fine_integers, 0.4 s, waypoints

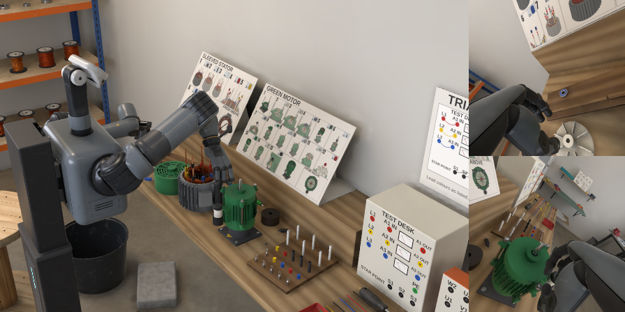R 511 -55 205, -2 -1 -100, -11 -99 1, 5, tips 18 31 108, 25 62 108, 6 44 75, -13 41 67. L 452 506 119, 0 0 -100, -70 -72 1, 36, tips 17 -20 123, 26 -73 125, 6 -73 125, -13 -40 67. Base. Camera -404 -1595 1292, 46 74 -48, 85 -53 0
51105,-5537,20521,31300,-1782,-241,510,1754,3114,10761,2529,6159,10846,560,4388,7492,-1312,4053,6704,45169,50603,11855,29047,-11822,-22,3647,1688,-2026,12348,2591,-7299,12456,560,-7347,12460,-1311,-4035,6669,0,0,0

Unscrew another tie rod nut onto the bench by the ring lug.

51200,-5592,20243,31345,-1842,-241,533,1759,3100,10760,2514,6199,10848,560,4389,7502,-1316,4053,6714,45218,50542,11870,29051,-11825,-57,3640,1718,-1989,12352,2603,-7219,12451,560,-7341,12455,-1321,-4048,6622,-7,0,-3
